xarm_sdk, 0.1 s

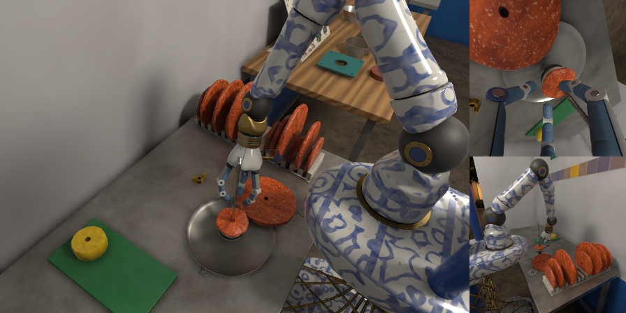R 392 106 114, -11 39 -91, -23 88 41, 42, tips 0 -29 147, 26 14 147, -26 15 147. Base. Camera 173 558 767, 33 -62 -71, -85 -53 7
arm.set_servo_cartesian([391.5, 105.9, 114.2, 155.8, -0.5, -165.1])
arm.set_gripper_position(254)
arm.move_thumb(0.0, -28.8, 146.5)
arm.move_index(25.5, 14.2, 146.6)
arm.move_middle(-25.7, 14.8, 147.1)
base.move(0.0, 0.0, 0.0)

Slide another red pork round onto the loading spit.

arm.set_servo_cartesian([402.2, 76.4, 131.0, 155.6, -4.1, -170.4])
arm.set_gripper_position(298)
arm.move_thumb(0.0, -32.7, 146.0)
arm.move_index(28.0, 16.1, 146.1)
arm.move_middle(-28.0, 16.3, 146.5)
